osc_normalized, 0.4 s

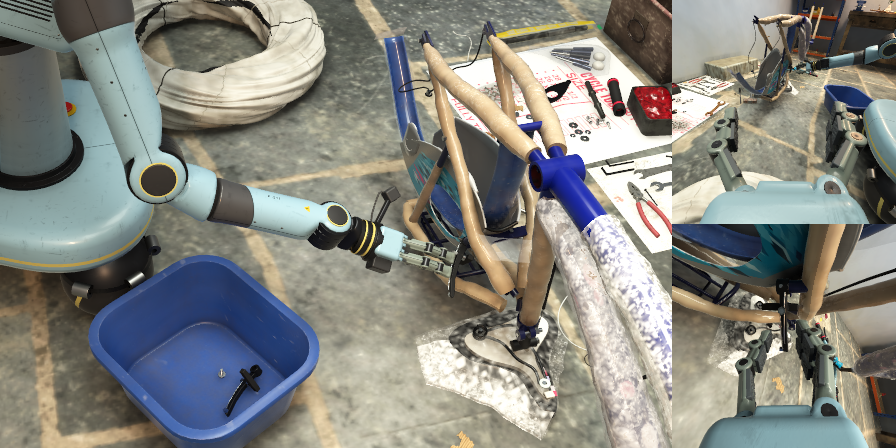R 679 -451 238, 88 -26 -41, 16 -63 76, 33. L 470 354 403, 39 -92 -7, -92 -39 7, 104. Camera 96 -1492 1495, 24 67 -70, 96 -29 5

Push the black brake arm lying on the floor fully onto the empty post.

[-0.304, 0.103, 0.159, -0.075, -0.087, 0.139, 0.16, 0.000, 0.000, 0.000, 0.000, 0.000, 0.000, -1.00]
